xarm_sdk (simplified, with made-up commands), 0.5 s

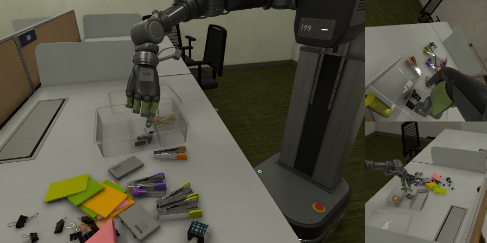R 642 -137 78, 15 -17 -97, 47 88 -8, 31, tips 16 18 114, 17 82 113, 7 50 70, -12 46 63, -26 44 58. Camera 912 377 381, -52 -70 -49, -79 61 -3
arm.set_servo_cartesian([642.3, -137.1, 77.6, -175.2, 12.0, 152.7])
arm.set_gripper_position(320)
arm.move_thumb(15.9, 18.1, 113.6)
arm.move_index(17.0, 81.8, 113.0)
arm.move_middle(6.6, 49.7, 70.5)
arm.move_ring(-12.1, 46.3, 63.5)
arm.move_little(-26.3, 44.2, 57.9)

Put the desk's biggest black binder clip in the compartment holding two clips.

arm.set_servo_cartesian([591.0, -138.8, 163.7, -176.6, 8.3, 152.4])
arm.set_gripper_position(413)
arm.move_thumb(15.9, 11.0, 113.6)
arm.move_index(16.1, 88.3, 112.0)
arm.move_middle(6.6, 49.7, 70.6)
arm.move_ring(-12.1, 46.4, 63.2)
arm.move_little(-26.3, 44.3, 57.9)
